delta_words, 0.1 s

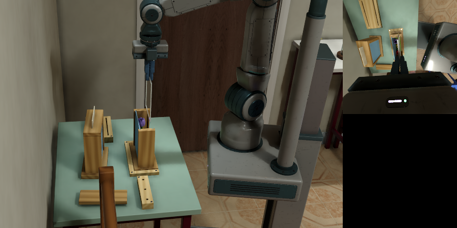R -42 669 1394, -1 100 1, 98 1 18, 2. Camera 993, 2 50 86, 100 -5 0

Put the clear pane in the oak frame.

R right 8 down 3 near 14 tipaway 0 close 2
